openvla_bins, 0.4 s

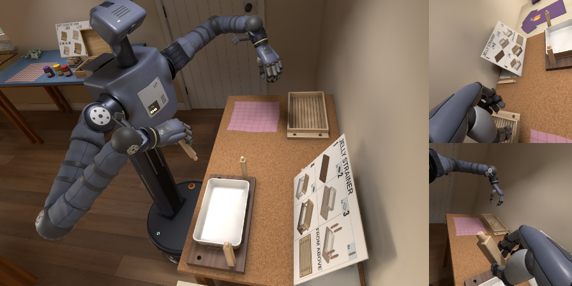R -115 -15 861, 21 35 91, 75 -66 8, 17, tips 16 32 124, 21 64 125, 4 63 125, -13 58 121, -28 61 109. L 224 -276 1122, 16 71 68, -43 -57 70, 34, tips 15 -22 124, 21 -71 125, 4 -71 125, -13 -72 122, -28 -74 109. Base. Camera 917, -16 -71 -68

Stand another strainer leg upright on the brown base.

122 165 93 175 132 166 6 128 126 129 128 129 128 128 128 128 128 128 128 128 128 128 128 128 128 128 128 128 90 128 128 128 128 128 128 128 128 128 128 128 128 128 128 128 128 128 128
